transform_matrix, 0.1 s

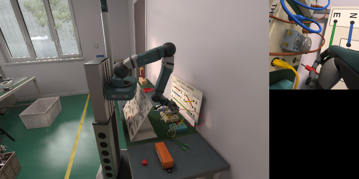R 490 60 885, 65 -43 -63, 53 85 -3, 2, tips 18 32 106, 20 53 108, 6 45 62. Base. Camera 234 -839 1491, -10 91 -40, 100 9 -4
matrix: -0.546 0.534 0.646 0.490 0.318 0.845 -0.430 0.060 -0.775 -0.030 -0.631 0.885; gripper: 0.002; thumb: 0.018 0.032 0.106; index: 0.020 0.053 0.108; middle: 0.006 0.045 0.062
base: 0.000 0.000 0.000

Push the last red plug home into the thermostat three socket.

matrix: -0.547 0.533 0.645 0.490 0.320 0.845 -0.428 0.061 -0.774 -0.028 -0.633 0.884; gripper: 0.000; thumb: 0.019 0.034 0.105; index: 0.020 0.047 0.104; middle: 0.006 0.045 0.063
